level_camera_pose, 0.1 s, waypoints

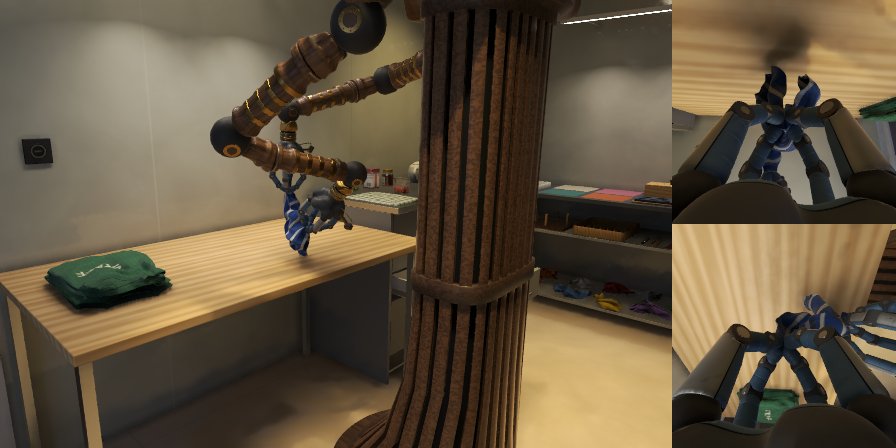R -180 265 1745, -4 100 4, -4 4 -100, 1, tips 0 -13 173, 12 1 172, 0 8 170, -8 -2 171. L -94 376 1632, -54 70 47, -8 51 -86, 11, tips 0 15 173, 12 0 173, 0 -15 173, -14 1 173. Base. Camera 1319, 0 22 98, 100 0 0
R455566686496600504496504400001t500500500i500500500m500500500r500500500 L477594658446570547492551414011t500500500i500500500m500500500r500500500 B500500500

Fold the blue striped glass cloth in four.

R455564686495600504497504400000t500519486i471499477m500474480r526503480 L476593659445568548490552415000t500480486i469500476m500531477r531499476
